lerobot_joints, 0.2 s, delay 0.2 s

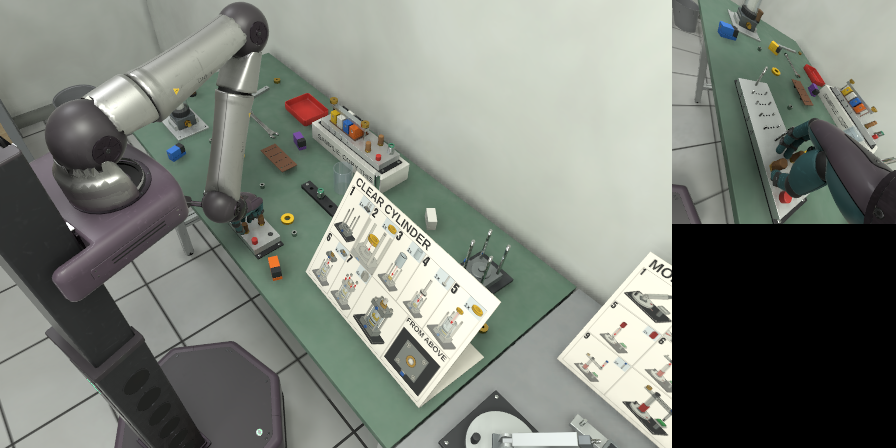R joints 1 84 -11 126 -30 -71 -7, 332 12 54, 4 1 -100, 87 49 4, 24, tips 15 27 124, 24 66 125, 7 67 125, -10 40 66, -21 39 60. Torso joints 901. Base. Camera -189 -688 1009, 52 40 -75, 61 -79 0
{"j1.pos": 1.0, "j2.pos": 84.1, "j3.pos": -11.5, "j4.pos": 126.2, "j5.pos": -29.9, "j6.pos": -71.2, "j7.pos": -7.4, "grip.pos": 25, "thumb_x.pos": 15.4, "thumb_y.pos": 27.3, "thumb_z.pos": 124.4, "index_x.pos": 23.7, "index_y.pos": 66.0, "index_z.pos": 125.2, "middle_x.pos": 6.5, "middle_y.pos": 66.6, "middle_z.pos": 125.1, "ring_x.pos": -9.9, "ring_y.pos": 40.4, "ring_z.pos": 66.0, "little_x.pos": -21.4, "little_y.pos": 39.3, "little_z.pos": 59.7, "t1.pos": 901.0, "forward.pos": 0.0, "left.pos": 0.0, "turn_left.pos": 0.0}

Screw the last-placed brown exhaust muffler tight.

{"j1.pos": 0.3, "j2.pos": 83.5, "j3.pos": -15.2, "j4.pos": 124.4, "j5.pos": -39.2, "j6.pos": -70.1, "j7.pos": -8.1, "grip.pos": 25, "thumb_x.pos": 15.4, "thumb_y.pos": 26.5, "thumb_z.pos": 124.4, "index_x.pos": 23.7, "index_y.pos": 65.9, "index_z.pos": 125.2, "middle_x.pos": 6.8, "middle_y.pos": 66.1, "middle_z.pos": 125.5, "ring_x.pos": -9.9, "ring_y.pos": 40.4, "ring_z.pos": 66.0, "little_x.pos": -21.6, "little_y.pos": 39.3, "little_z.pos": 59.2, "t1.pos": 901.0, "forward.pos": 0.0, "left.pos": 0.0, "turn_left.pos": 0.0}
